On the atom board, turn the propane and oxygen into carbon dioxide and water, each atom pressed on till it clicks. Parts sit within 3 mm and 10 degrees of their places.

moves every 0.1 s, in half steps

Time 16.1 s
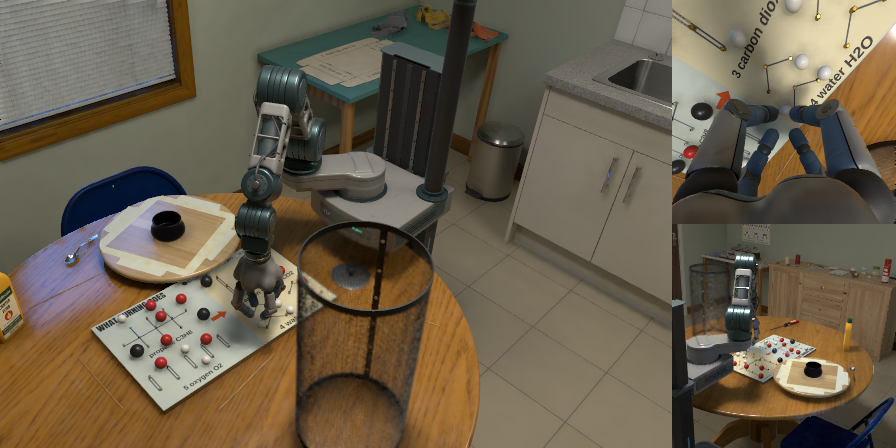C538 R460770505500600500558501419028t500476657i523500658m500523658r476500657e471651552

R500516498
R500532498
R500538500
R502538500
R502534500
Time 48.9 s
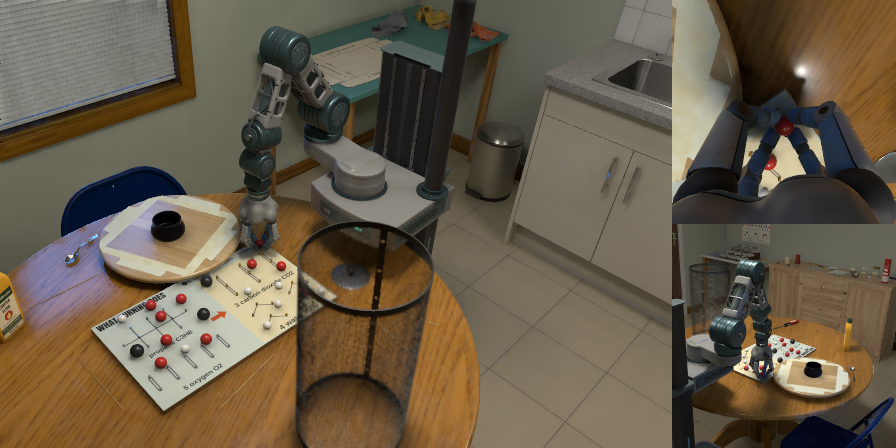C538 R452779579499600500582500443021t500481656i519500657m500520657r480500657e469648601

R503466496500504500500t500511494m500480489r521500489
R503466492500510498500i479500489
R504476482500520498500t500511495
R504490474500530500500
R504500472500530500500t500512494i478500487m500479488r522500488
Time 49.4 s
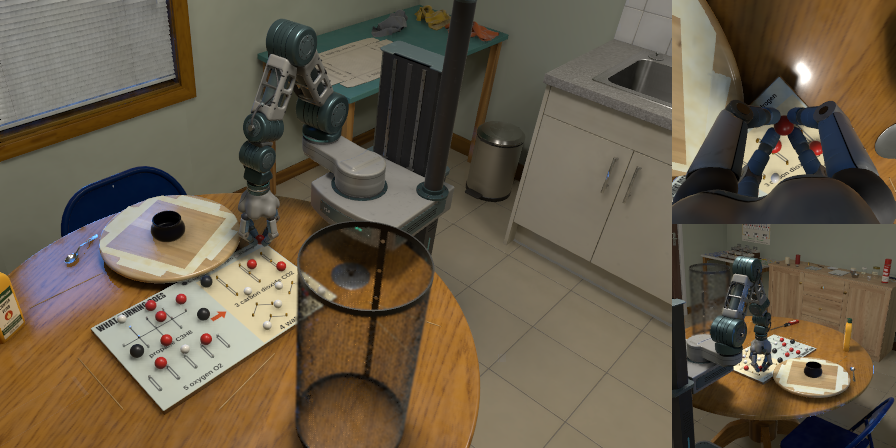C538 R453773575500600500571500430022t500480656i519500657m500520657r479500657e472644603

R505502477500524500500t500514493i475500485m500476486r525500486
R504502486500514500500t500515492i472500483m500474484r527500484
Rt500516491i471500482m500472483r529500483
Rt500511495i479500488m500480489r521500489
Ri479500489r520500490
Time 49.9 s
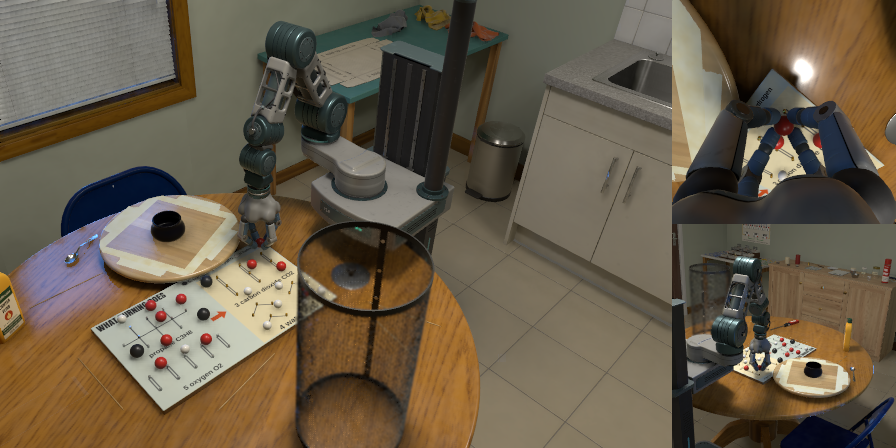C538 R453774573500600500565500424021t500480656i519500657m500520657r479500657e472645601

Rt500510495m500481489
hold
R500510502t500518490i469500480m500470481r531500481
R500526502t500525484i459500469m500460470r541500470e492516487
R500532500t500526484i459500468r541500469e490522482
